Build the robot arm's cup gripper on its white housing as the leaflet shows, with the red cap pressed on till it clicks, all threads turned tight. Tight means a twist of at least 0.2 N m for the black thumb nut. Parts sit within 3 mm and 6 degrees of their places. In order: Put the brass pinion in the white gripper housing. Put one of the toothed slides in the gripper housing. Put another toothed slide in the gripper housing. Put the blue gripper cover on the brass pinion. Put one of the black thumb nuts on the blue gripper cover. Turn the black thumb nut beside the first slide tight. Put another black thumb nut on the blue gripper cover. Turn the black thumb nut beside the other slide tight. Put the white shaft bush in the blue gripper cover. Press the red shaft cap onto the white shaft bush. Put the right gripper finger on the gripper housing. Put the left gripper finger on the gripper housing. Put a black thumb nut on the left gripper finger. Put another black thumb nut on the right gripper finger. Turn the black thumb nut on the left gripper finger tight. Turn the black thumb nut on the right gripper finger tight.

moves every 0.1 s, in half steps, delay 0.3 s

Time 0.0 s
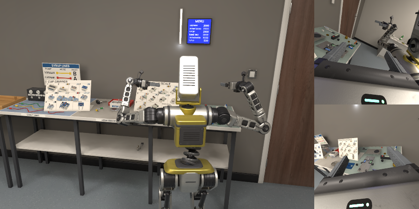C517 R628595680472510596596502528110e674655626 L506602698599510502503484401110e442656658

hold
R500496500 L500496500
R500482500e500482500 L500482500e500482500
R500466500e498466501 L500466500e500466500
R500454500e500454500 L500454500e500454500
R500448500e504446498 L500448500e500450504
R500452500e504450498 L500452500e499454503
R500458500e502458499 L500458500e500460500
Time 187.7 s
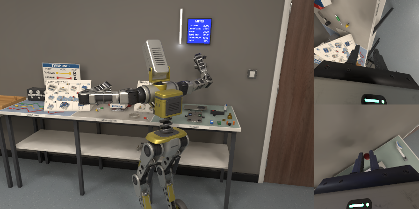C517 R609603841532578555586500450017e604606757 L381648730456575550474543413039e385611634

R390500468498476501500e495492503
R390504468498476501500
R390504468499476503500
R390504468498474501500
R389504466498474501500
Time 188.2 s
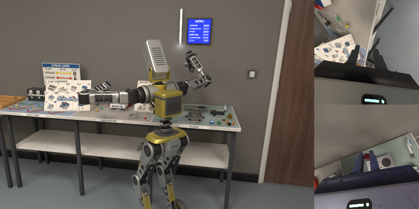C517 R581598832520577560595499469017e603605758 L381648730456575550474542413039e385610634

R390506468498476501500e473486522
R389508471500476500500e471484523
R390508472501474502500e467480523
R388514473499474503500e464488527
R390518477498476501500e457488530
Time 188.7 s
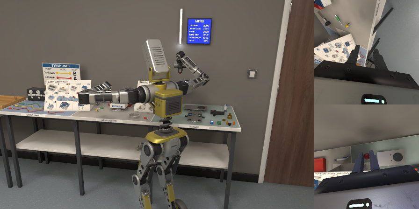C517 R552599823506578563600499492017e598602763 L381648730456575550474543413039e385610634

R390524481500476500500
R391526483500474500500
R392530485500474500500
R393532487498476501500
R393536491499478503500
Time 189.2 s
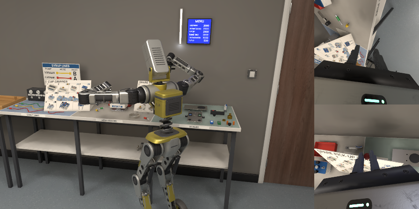C517 R522602815491578562599500514017e587598771 L381648730456575550474543413039e385611634

R394540495501476502500
R397544496502476499500e443504520
R398546497500478500500e442508518
R399546499501478502500e438508515
R399548499501478502500e437516514
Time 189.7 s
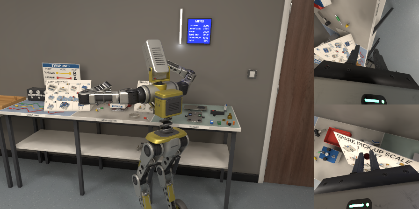C517 R493612812477578558593500536017e571599778 L381648730456575550474542413039e385611634

R399546499501480502500e429516511
R399548499500480500500
R399546499500480500500
R399548499501482502500
R400548501501482502500
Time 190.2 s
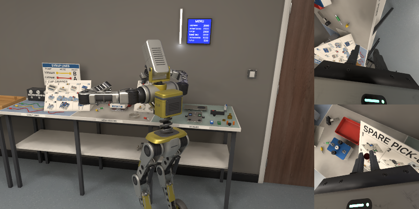C517 R465625811466578553584500554017e553602782 L381648730456575550474542413039e385611634

R400546501503484501500
R400546501503484501500
R399546499500486500500
R404546501500488500500
R411544500501488502500
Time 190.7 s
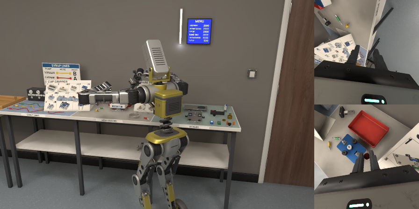C517 R438638810458578546574500568017e532607780 L381648730456575550474542413039e385611634

R429542502501490502500
R452538502501494502500
R474534502503496501500
R490530503
R499518503
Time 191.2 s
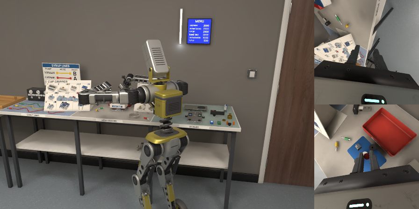C517 R413650809452578541565500576017e510612771 L381648730456575550474542413039e385611634

hold
hold
R500500500
hold
hold
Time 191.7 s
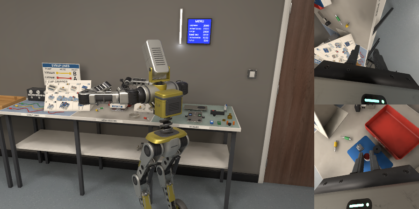C517 R410656809451577541564500577017e506615769 L381648730456575550474543413039e385611634

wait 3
R497502499
R497504499497500499500
R500506500
R501506502
R501508502
R500508500
R500510500
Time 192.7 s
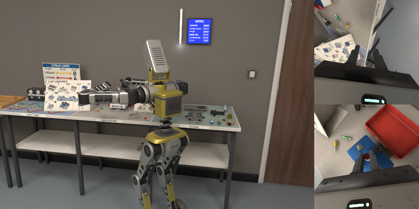C517 R409657809452578540564500577017e505616768 L381648730456575550474543413039e385611634

R500510500
hold
hold
hold
R500504500
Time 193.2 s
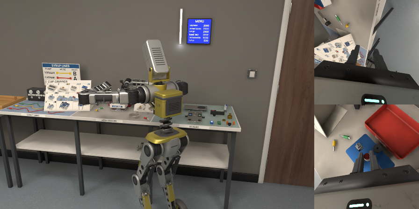C517 R409660809452578540564500577017e506617768 L381648730456575550474543413039e385611634

R500506500
R500508500
R500510500
R500514500
R500516500
hold
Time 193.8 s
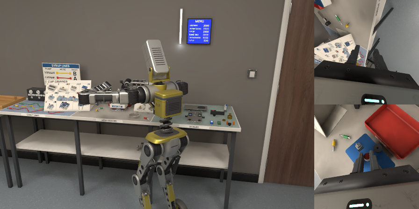C517 R409660809452578540564500577017e505617768 L381648730456575550474543413039e385611634

R500516500
hold
R500514500
R500510500
R500504500
R500498500
R500492500
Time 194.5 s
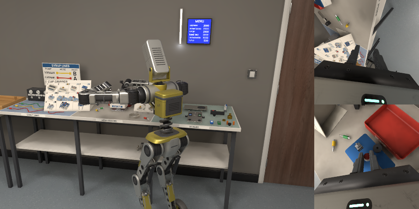C517 R409660809451577540564500577017e506618768 L381648730456575550474543413039e385611634

hold
R500490500
hold
hold
R500494500
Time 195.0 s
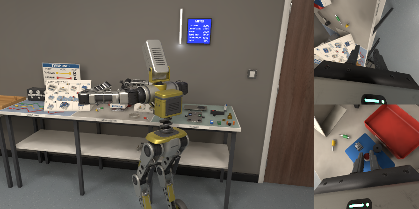C517 R409660809452578539564500577017e505617768 L381648730456575550474542413039e385611634

R500496500
R500498500
hold
hold
R500498500500500500510
R500498500500500500509
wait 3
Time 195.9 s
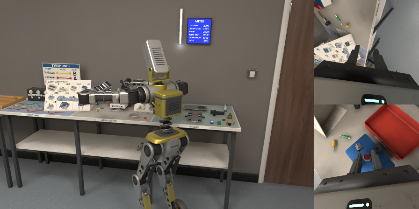C517 R409660809452578540564500577027e505617768 L381648730456575550474543413039e385611634

hold
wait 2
R502476499
R504450496500498500500
R520432481501488502500
R543432465504478503500
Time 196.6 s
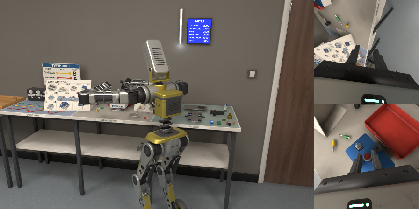C517 R409660809452578540564500577026e505617768 L381648730456575550474543413039e385611634

R559442453502470504500
R565454443502466504500
R568462439501464502500
R570464438501464502500
R567466442499470503500
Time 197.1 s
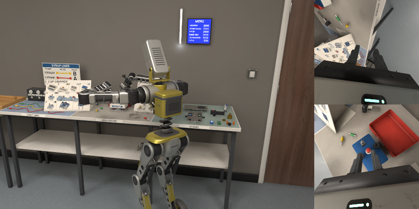C517 R417644803445577534552500585026e519612776 L381648730456575550474543413039e385611634

R560472450499476503500e565492510
R536484469e542492504
hold
R499502498499498498500
hold
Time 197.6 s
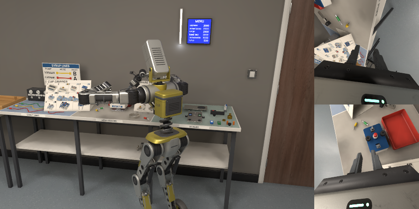C517 R435635788436574518526500596026e541610782 L381648730456575550474543413039e385611634

hold
hold
B499500496
B498500490
B496500483
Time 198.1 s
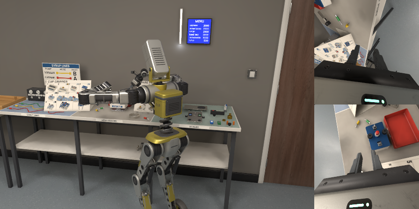C517 R437634786435575516524500597026e542610782 L381648730456575550474543413039e385611634

B495500476
R503500501 L501500502 B493500469
B492500462
R503500501 B490501456
B489501450
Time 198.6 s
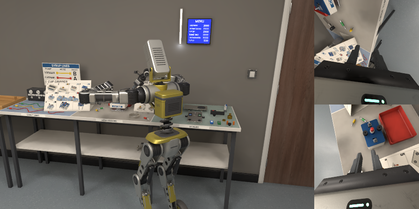C517 R445634789437575520530500595026e549610779 L386648736459575552469543415039e384611638

B488501445
B487500439
L503500501 B486501434
B485501430
R502498499 B484501427
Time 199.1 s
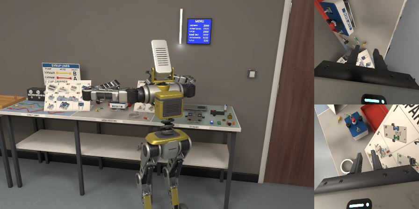C517 R472634794441575531547500588026e571610766 L404648753469575559454542422039e384611656

B483501423
B483501420
R500500500 B483501418
R500500500500502500500 B482502417
B481502416
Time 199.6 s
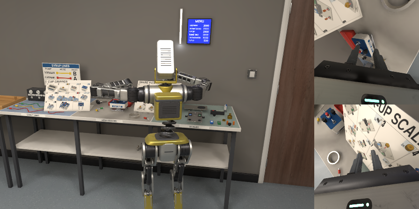C517 R513634792452575546569500572026e600610739 L437648771486575565435542437039e391611683

L500498500 B482501415
B482501415
R501502502 B482501416
B482502418
B483502420
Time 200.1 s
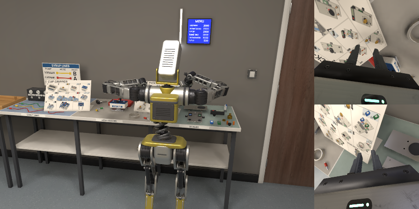C517 R558634776469575559589500546026e623610699 L478648780507575566418542461039e407611711

B483501423
B484501426
L499500498 B485501430
R498500501 B486501434
B487501438
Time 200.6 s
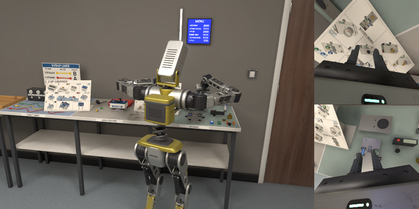C517 R593634749488575565598500518026e632610655 L519648776527575561410542487039e430611732

B488501443
B489500450
R499500503 L498500501 B490500456
B492500462
B493500468
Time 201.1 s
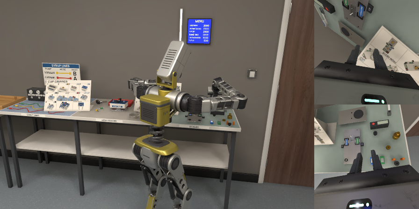C517 R614634721504575566600500494026e630610620 L548648765540575553410542509039e452611743

B495500475
R498500501500498500500 L498500501 B496500482
B498500489
B500500495
B506500492
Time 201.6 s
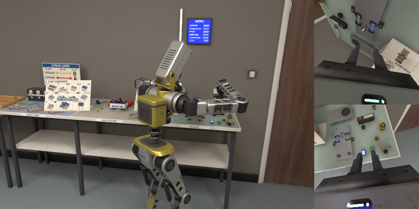C517 R622634705512575565598500482026e625610600 L562648757546575548412542520039e465611747

B517500483
B529499470
B540499458
R504502500 L504502500 B549498449
B556497441
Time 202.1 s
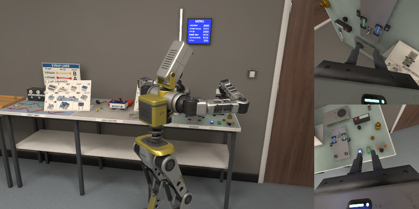C517 R628634702514575565598500478026e626610597 L571647756549574545413543524039e472611750

B561496435
R504502498500502500500 L504500498 B565496431
R501500497 B566496430
B565496431
B562496434
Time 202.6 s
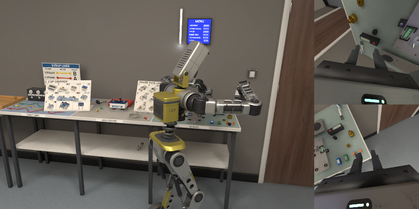C517 R667634690528575560591500458026e641610589 L622648755557575534420543542039e521611769

B558496439
B551497446
B543498455
L496498502 B533499465
R496498502 B522500476
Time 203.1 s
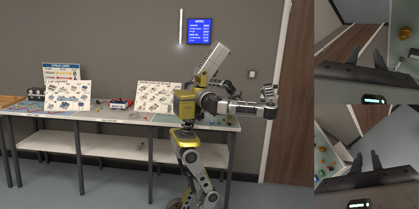C517 R707634666542575551577500436026e657610574 L680648740564575519432542560039e586611778

R497498504 L496498502 B510500488
R497498504500498500500 L495498503
hold
hold
hold
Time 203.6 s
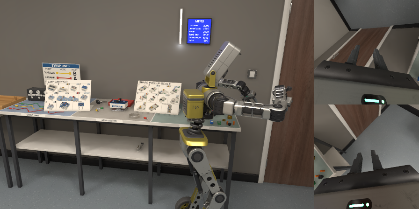C517 R721634654547575547571500429026e663610566 L701648731565575513438542566039e617611777

hold
hold
L487508536498474505495
L472518570496448511500
L465524587496428513500
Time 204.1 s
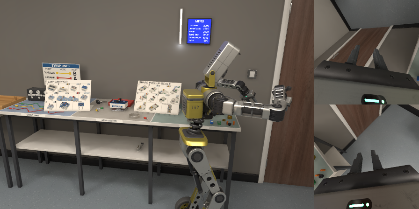C517 R721634655546575548571501430026e663610566 L700648731565575513438543566039e616611777

L461524587494418514500
L462522580489412514500
L463520573487412513500
L463518565486412512500
L465518560486412507500
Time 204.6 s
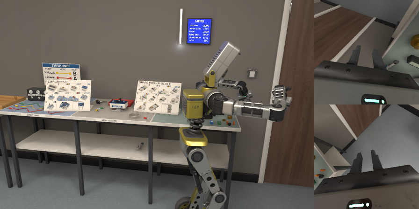C517 R721634654546575548571501430026e663610566 L692653750542582540409537520034e616611777

L468516556484412504500e507500496
L469516554483412502500e502500499
L471516550484412499500e498504501
L472518547482412496500e491508504
L474516547485414492500e484504508
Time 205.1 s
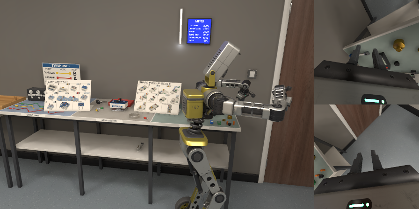C517 R721634654546575548571501430026e663610566 L683658767498590543424527441034e619613776

L475516548486414489500
L479516548489414487500
L479516551491412487500
L481516552494412483500
L480516555496412482500
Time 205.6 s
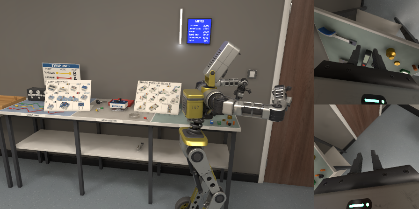C517 R721634654546575548571501430026e663610566 L675662780479596517495517402034e616614777

L480516559498414483500
L480518566502414481500
L477522574504414482500
L476526577506418486500
L482538558506438490500
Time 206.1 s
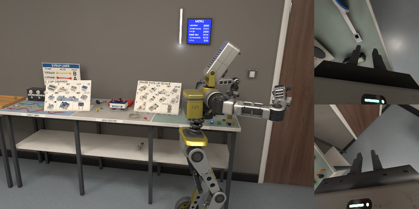C517 R721634654546575548571501430026e663610566 L670667795488599498570507429034e607615781

L489544537505460493500
L495530516504482496500
L498510505
L500500500500500500500
hold
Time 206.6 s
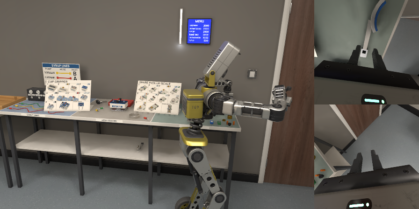C517 R721634654546575548571501430026e663610566 L665676809500600500598500480034e598615783

hold
L500500500
hold
hold
L499500498
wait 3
L499520503
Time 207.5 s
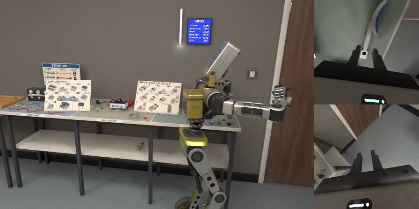C517 R721634655546575548571501430026e663610566 L665676810500600500598500480034e598616783

L499536507
L501540506
L501534502
L500526500
L500520500
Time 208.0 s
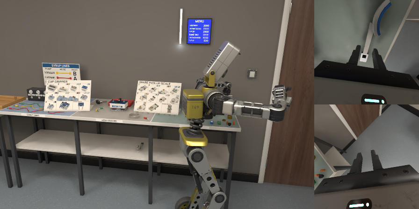C517 R721634655546575548571501430026e663610566 L664681810500600500598500480034e598616782

hold
L500504500
hold
L498500501502500499466
hold
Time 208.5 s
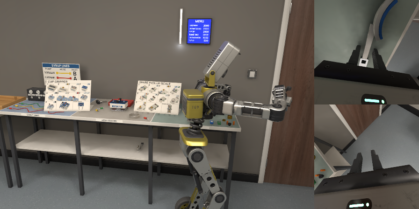C517 R721634655546575548571501430026e663610566 L665687810500600500598500480034e600618782

hold
hold
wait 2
L502474499
L502448495498506501500
L504434473497526504500
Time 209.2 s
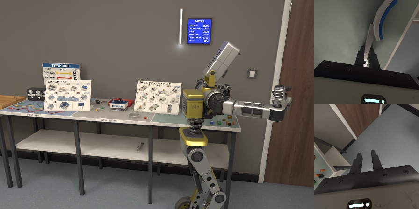C517 R721634655546575548571501430026e663610566 L664687811500600500598500480013e599618782

L509432446495550507500
L512440425495568512500
L512454413494578514500
L512464413495584516500e530494494
L512468420497586517500e534492492
